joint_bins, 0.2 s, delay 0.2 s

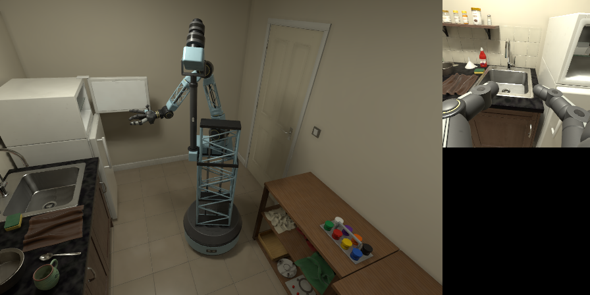R joints -58 13 27 134 -40 -51 107, -10 679 507, -44 89 -14, 90 44 0, 55, tips 0 -41 176, 30 124 157, 0 38 178, -30 125 157. Torso joints 582. Base. Camera -1526 45 1261, 85 -4 -53, 0 -100 7

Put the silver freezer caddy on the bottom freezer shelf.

128 128 128 128 128 128 128 92 128 128 128 128 128 128 128 128 128 128 128 128 128 119 128 127
